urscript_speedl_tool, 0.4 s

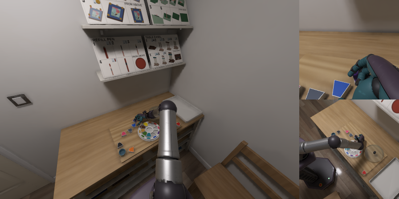R -134 772 671, -58 73 -36, -52 0 85, 33, tips 15 14 124, 15 79 125, 6 44 74, -10 40 66, -21 39 59. Base. Camera 830, 0 59 81, 100 0 0

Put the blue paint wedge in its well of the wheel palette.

speedl(in_tool([-0.002, 0.000, 0.065, 0.00, 0.00, 0.00]), a=5)
rq_move(190)
set_thumb([0.000, 0.008, 0.000])
set_index([0.000, -0.015, 0.000])
set_middle([0.000, 0.000, 0.000])
set_ring([0.000, 0.000, 0.000])
set_little([0.000, 0.000, 0.000])
set_base([0.000, 0.000, 0.000])
